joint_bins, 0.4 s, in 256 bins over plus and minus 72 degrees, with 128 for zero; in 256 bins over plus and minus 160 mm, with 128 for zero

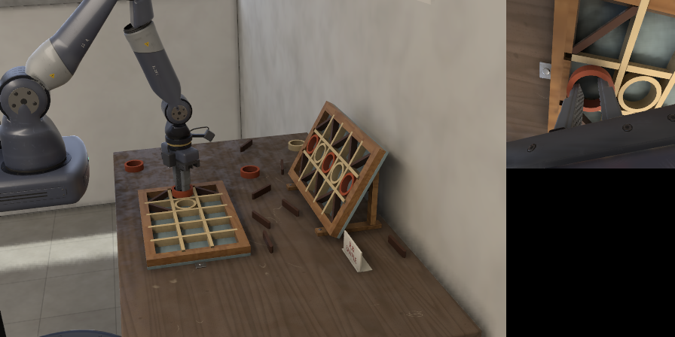R joints -5 52 108 0 20 -24, 412 31 41, 0 0 -100, 47 -88 0, 22. Torso joints 587. Base. Camera 283 -1470 755, 19 89 -41, 98 -22 -2

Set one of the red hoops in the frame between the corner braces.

128 129 128 128 127 198 60 128 128 128 128
